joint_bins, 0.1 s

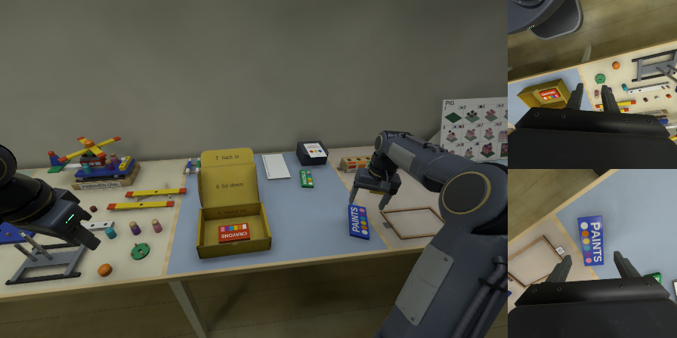R joints 15 26 -7 74 -17 74 7, 490 -430 100, 0 -1 -100, 41 91 -1, 80. L joints -88 -32 -51 100 -43 103 13, 335 298 245, 15 -6 -99, 33 94 -1, 34. Torso joints 347. Base. Camera 58 -10 614, 78 -9 -62, -11 -99 0

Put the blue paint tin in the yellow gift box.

130 132 127 134 128 118 128 180 128 128 128 128 128 128 128 79 128 128 128 128
